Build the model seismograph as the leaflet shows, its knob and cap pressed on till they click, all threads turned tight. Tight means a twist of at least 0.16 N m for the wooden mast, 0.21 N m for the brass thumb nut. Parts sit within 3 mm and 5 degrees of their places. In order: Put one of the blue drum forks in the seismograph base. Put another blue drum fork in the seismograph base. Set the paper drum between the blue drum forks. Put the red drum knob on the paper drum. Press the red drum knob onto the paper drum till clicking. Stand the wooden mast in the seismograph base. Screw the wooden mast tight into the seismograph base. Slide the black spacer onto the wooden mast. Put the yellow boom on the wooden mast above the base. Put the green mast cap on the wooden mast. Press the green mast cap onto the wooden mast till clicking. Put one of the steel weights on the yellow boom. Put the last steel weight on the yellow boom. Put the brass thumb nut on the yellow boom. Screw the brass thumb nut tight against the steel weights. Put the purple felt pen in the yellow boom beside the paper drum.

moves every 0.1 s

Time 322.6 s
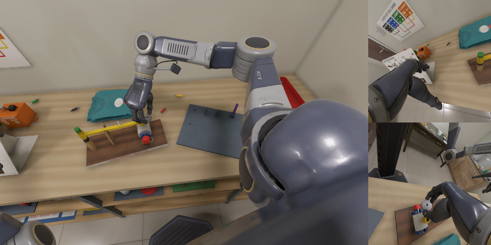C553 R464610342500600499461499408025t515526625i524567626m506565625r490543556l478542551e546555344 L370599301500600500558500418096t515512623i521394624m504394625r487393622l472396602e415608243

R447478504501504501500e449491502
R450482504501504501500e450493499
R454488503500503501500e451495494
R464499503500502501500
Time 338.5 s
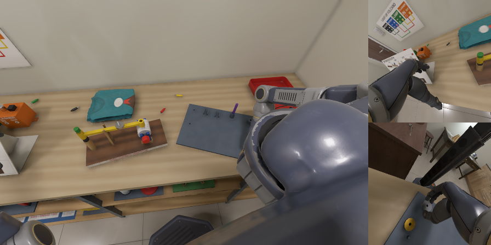C553 R573653332500600500480500402026t515523624i524565625m506564625r490541557l479541552e601557306 L368601304500600500557500418096t515512623i521394624m504394625r487393622l472396602e412610246

R472474502500502500500t501510498m500496498r500501499l500501499e496485507
R460478504500502501500t501511498i499495499m500495498e493491512
R451480504500502501500t501512497i499494498r499501499l500501499e488495519
R446480504500503500500m500494498r499501499e485495522
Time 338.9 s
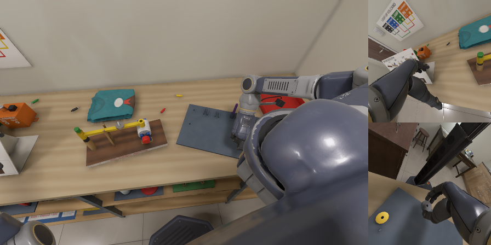C553 R557641333500600500477500403026t515524624i523565625m506564625r490542556l478542551e601549310 L370599301500600500558500418096t515512623i521394624m504394625r487393622l472396602e415608244

R444480505500504500500e483498524
R443479505500504501500t501512498e479499526
R443480504500503501500e476497527
R444480504500503501500t501511498i500495499m499495498r500501500e475499526
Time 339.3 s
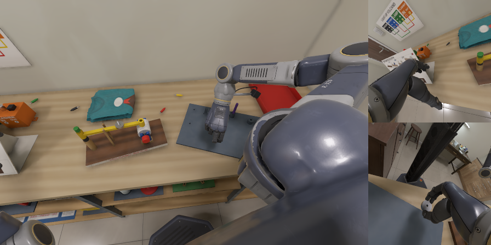C553 R529634337500600500472500404026t515524625i523565625m506564625r490542556l478542551e590549323 L368601304500600500557500418096t515512623i521394624m504394625r487393622l472396602e412610246

R444479505500503501500t501512498i500494499m499494498e472499526
R443480504500503501500e468499526
R443480505500504500500i499494498e465497525
R444479505500504500500e463497523
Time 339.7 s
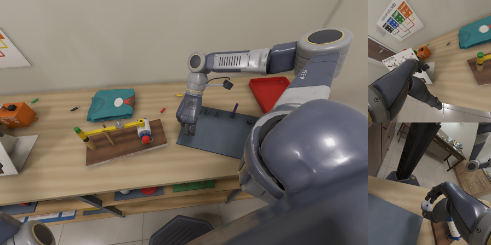C553 R504626340500600499466499406025t515524625i524565625m506563625r490543556l478542551e576549334 L368601304500600500557500418096t515512623i521394624m504394625r487393622l472396602e412610246

R444479505500503501500e460496521
R444480504501503501500e460498518
R444480505501503501500e457499516
R444479505500503501500e455497513
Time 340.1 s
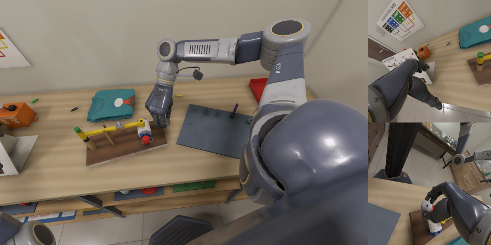C553 R479617342499600499462499407025t515524625i524565625m506563625r490543556l478542551e557548342 L368602303500600500557500418096t515512623i521394624m504394625r487393622l472396602e412611246

R444479505500504501500e452495510
R444480504500504501500e450497507
R444480504501503501500e450498503
R446481504501503501500e447499500
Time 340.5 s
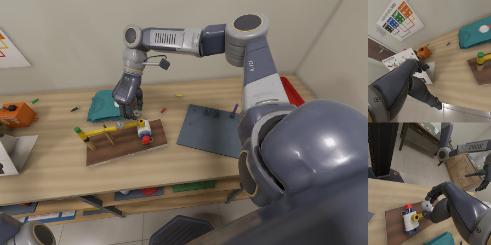C553 R455605342499600499458499409025t515524625i524565625m506563625r490543556l478542551e538543344 L370599301500600500558500418096t515512623i521394624m504394625r487393622l472396602e415608243

R451485504500503501500e449502497
R457492504e455510494
R469507502501502500500e466519495
R482518501e478520496
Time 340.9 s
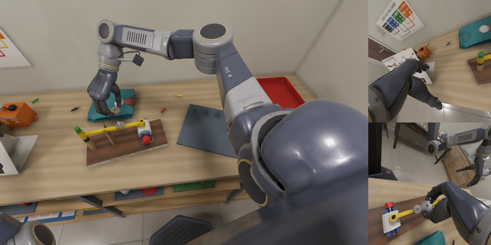C553 R436608346499600499454499411025t515524625i524565625m506563625r490543556l478542551e517550343 L368602303500600500557500418096t515512623i521394624m504394625r487393622l472396602e413611246

R493518501e489512497
R499514499
R501508499
R501504499
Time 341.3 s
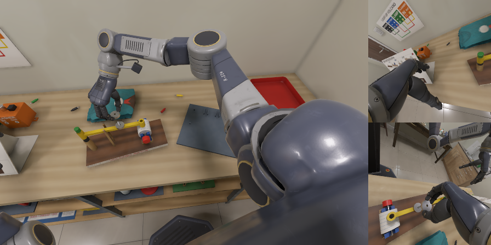C553 R435613346499600499454499411025t515524625i524565625m506563625r490543556l478542551e514553343 L368601303500600500557500418096t515512623i521394624m504394625r487393622l472396602e412610246

R501502499
hold
hold
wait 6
R502499499
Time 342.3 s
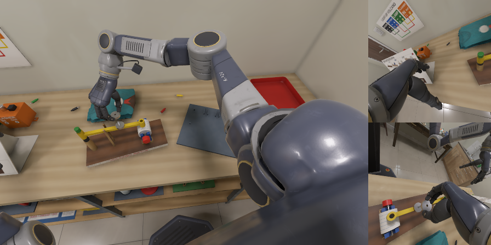C553 R435614346499600499454499411025t515524625i524565625m506563625r490543556l478542551e514554343 L368601303500600500557500418096t515512623i521394624m504394625r487393622l472396602e412610246

hold
R502499499
hold
hold
hold
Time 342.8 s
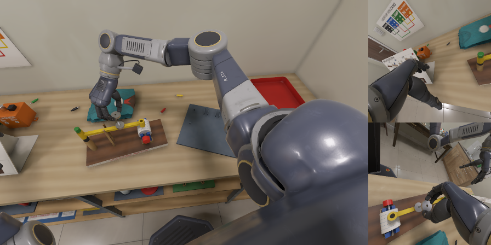C553 R435614346499600499454499411025t515524625i524565625m506563625r490543556l478542551e515554343 L368601303500600500557500418096t515512623i521394624m504394625r487393622l472396602e412610246

R501502498
R501504497
R501504497
R501504497
